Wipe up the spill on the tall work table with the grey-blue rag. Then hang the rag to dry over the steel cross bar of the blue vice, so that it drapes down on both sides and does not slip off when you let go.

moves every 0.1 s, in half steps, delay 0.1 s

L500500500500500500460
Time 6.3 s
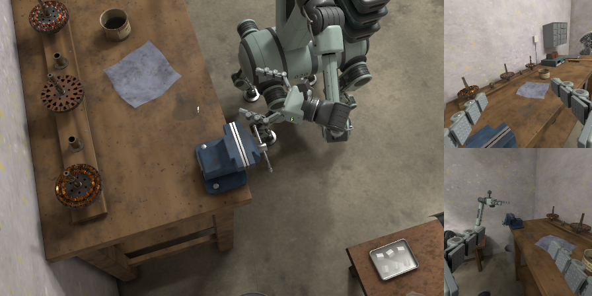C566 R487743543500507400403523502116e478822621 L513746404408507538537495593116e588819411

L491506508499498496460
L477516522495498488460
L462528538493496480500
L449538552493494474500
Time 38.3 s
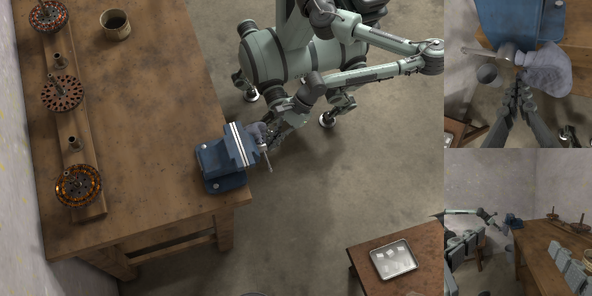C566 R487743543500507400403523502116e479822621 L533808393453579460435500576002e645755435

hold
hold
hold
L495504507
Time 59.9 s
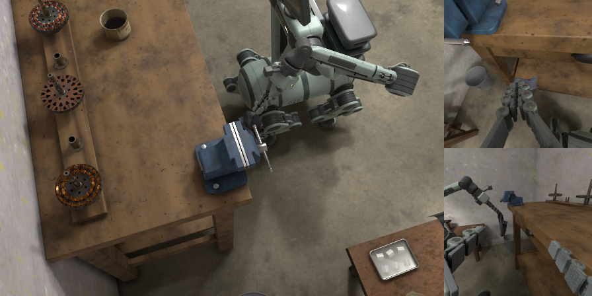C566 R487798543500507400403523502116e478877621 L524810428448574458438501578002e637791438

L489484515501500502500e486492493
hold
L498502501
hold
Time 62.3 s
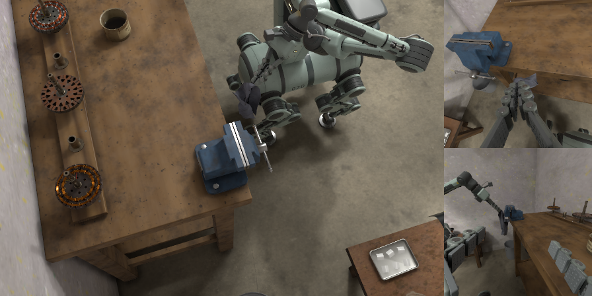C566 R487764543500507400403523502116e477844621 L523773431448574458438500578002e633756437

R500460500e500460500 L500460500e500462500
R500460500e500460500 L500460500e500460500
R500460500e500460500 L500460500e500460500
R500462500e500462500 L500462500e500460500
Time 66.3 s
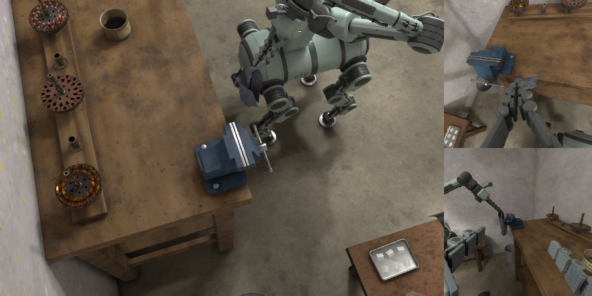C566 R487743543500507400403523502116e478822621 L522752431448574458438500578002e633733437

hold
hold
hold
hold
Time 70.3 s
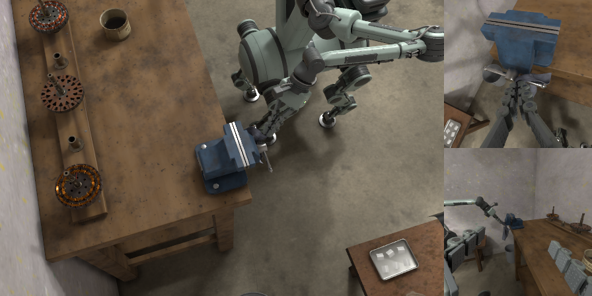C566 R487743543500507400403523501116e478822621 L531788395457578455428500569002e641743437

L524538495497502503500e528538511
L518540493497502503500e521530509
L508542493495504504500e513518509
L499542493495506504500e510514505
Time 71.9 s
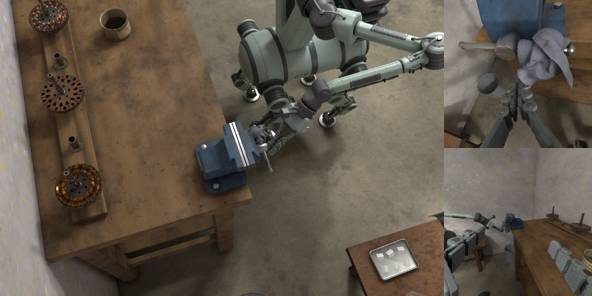C566 R487743543500507400403523502116e478822621 L533813391444569455438500578002e649755440

hold
hold
hold
hold
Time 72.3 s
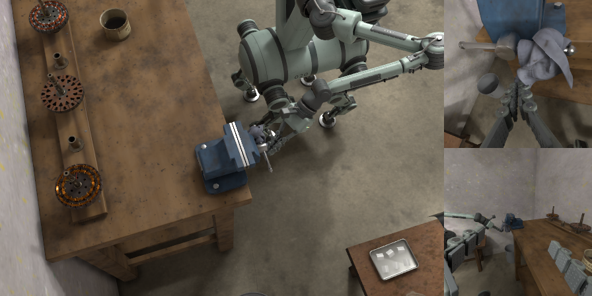C566 R487743543500507400403523502116e478822621 L533813391444569455438500578002e649755440

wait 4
L501496504
L499490508
L498488510
L498490510
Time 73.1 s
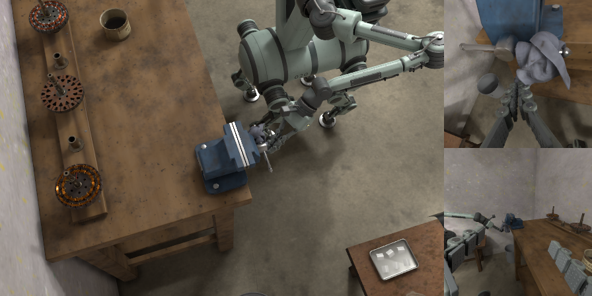C566 R487743543500507400403523502116e478822621 L533811392444569455438500578002e649755441

hold
hold
hold
hold
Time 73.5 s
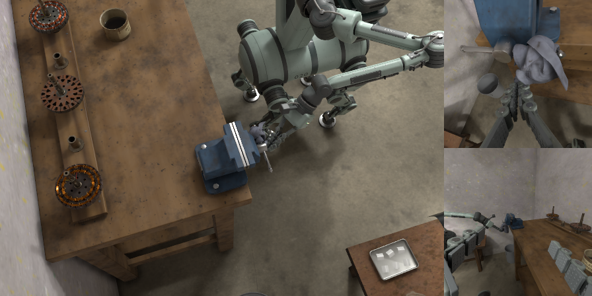C566 R487743543500507400403523502116e478822621 L533810393444570455438500578002e649755441

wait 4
L500498500500500500524
hold
L500500500
hold
hold
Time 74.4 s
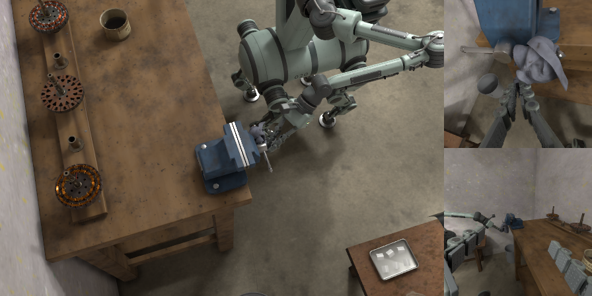C566 R487743543500507400403523502116e478822621 L533810393444569455438500578012e649755441

hold
hold
hold
hold
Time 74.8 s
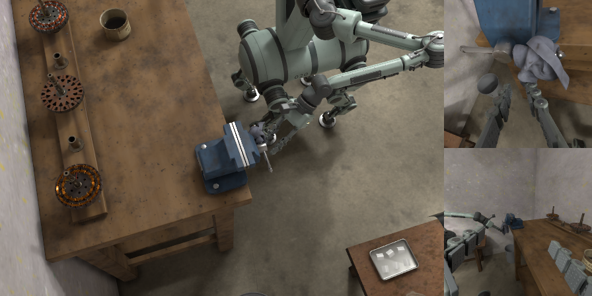C566 R487743543500507400403523502116e478822621 L533810393444570455438500578026e649755441

hold
hold
L512500505
L529500512
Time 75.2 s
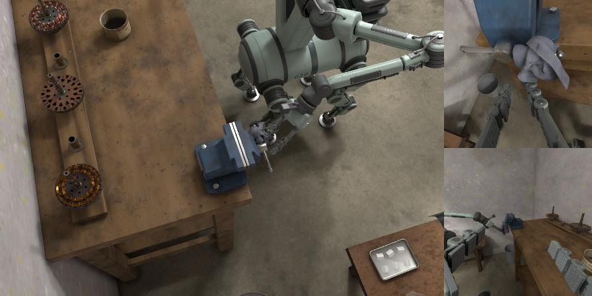C566 R487743543500507400403523502116e478822621 L533810393444570455438500578026e649755441

L538498517
L540498516
L538494517e530514550
L538486517500500500540e535536549
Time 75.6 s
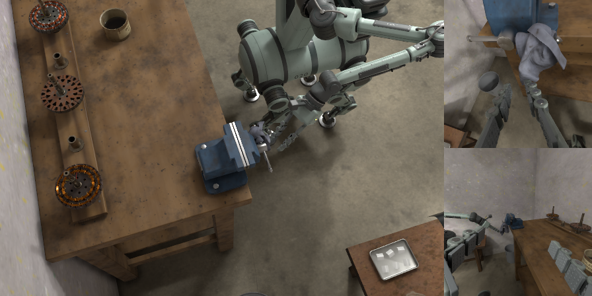C566 R487743543500507400403523501116e478822621 L540810396444569455438500578026e654754451

L533462517503498497540e529556530
L528436518505496496540e520562514
L527414519506496495540e508558493
L527406519505498493540e495556470
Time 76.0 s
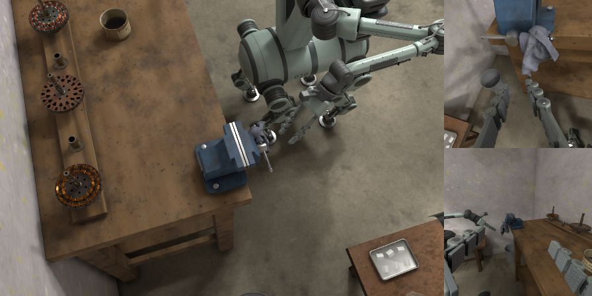C566 R487743543500507400403523501116e478822621 L548802400445571455437500577037e661765458

L521418519503498495540e486542459
L516440513503498497537e482528460
L508466506503498497500e487516469
L501488502e491502484
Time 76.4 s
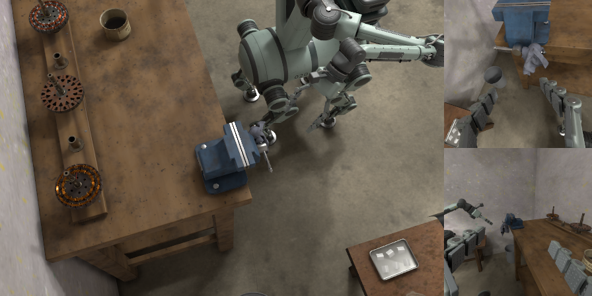C566 R487743543500507400403523501116e478822621 L553785404448574456435500576091e659774452

L499498498500500500500
hold
hold
hold
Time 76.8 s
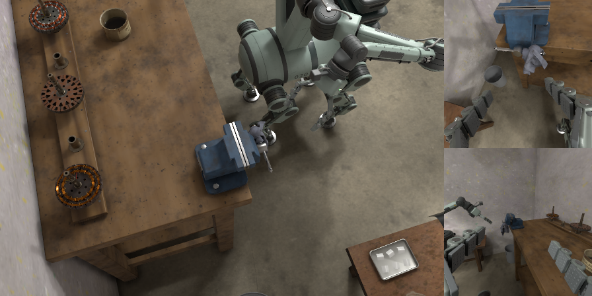C566 R487743543500507400403523502116e478822621 L553783404449574457435500576100e658775450

hold
hold
hold
hold
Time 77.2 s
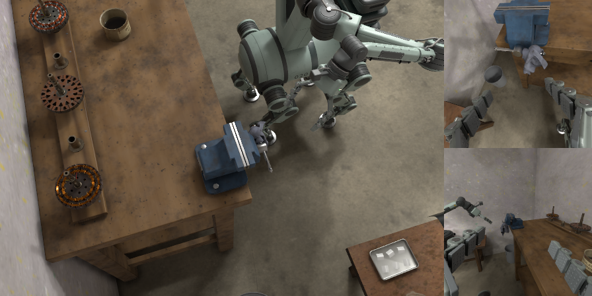C566 R487743543500507400403523502116e478822621 L553783404449574457435500576100e658775450

hold
hold
hold
hold
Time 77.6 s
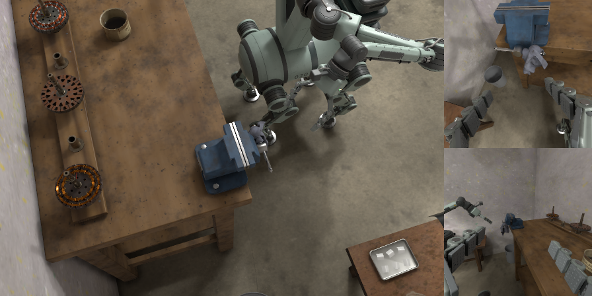C566 R487743543500507400403523502116e478822621 L553783404449574457435500576100e658775450

hold
hold
hold
hold
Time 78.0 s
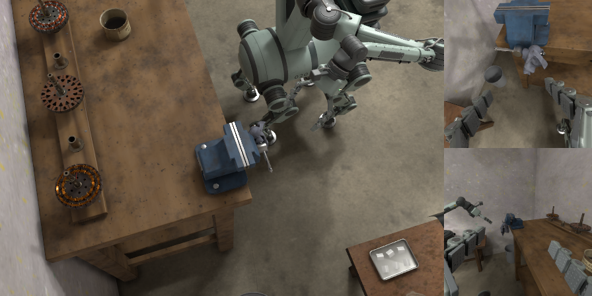C566 R487743543500507400403523502116e478822621 L553783404449574457435500576100e658775450

hold
hold
hold
hold
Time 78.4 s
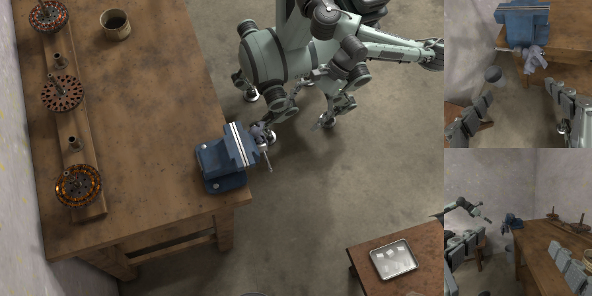C566 R487743543500507400403523502116e478822621 L553783404449574457435500576100e658775450

done
